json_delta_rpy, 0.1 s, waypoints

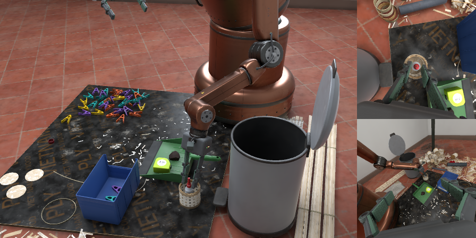R 569 -51 601, -7 84 -54, 100 9 1, 138. L 614 467 117, 29 14 -95, 42 -91 0, 31. Camera 1107 1324 1055, -39 -73 -56, -87 50 -4

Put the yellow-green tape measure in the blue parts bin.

{"right": {"position": {"x": -0.1, "y": 0.4, "z": -0.3}, "rotation": {"roll": 0.3, "pitch": 0.1, "yaw": -0.2}}, "left": {"position": {"x": -3.4, "y": -6.4, "z": 31.3}, "rotation": {"roll": 0.7, "pitch": 0.2, "yaw": 0.0}, "grip": 0.31}}
